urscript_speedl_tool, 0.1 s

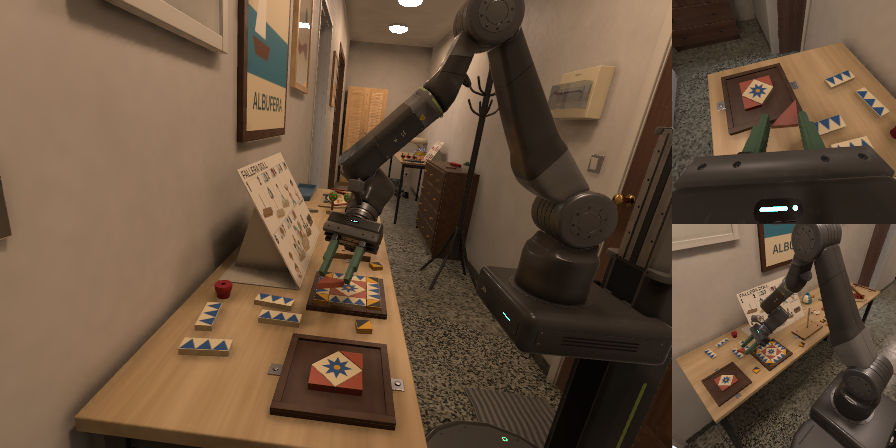R 26 275 588, -31 61 -73, -94 -6 34, 38. Camera 389, 3 29 96, 100 -9 0

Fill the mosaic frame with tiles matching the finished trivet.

speedl(in_tool([0.106, -0.044, 0.194, 0.54, 0.03, -0.44]), a=5)
rq_move(190)
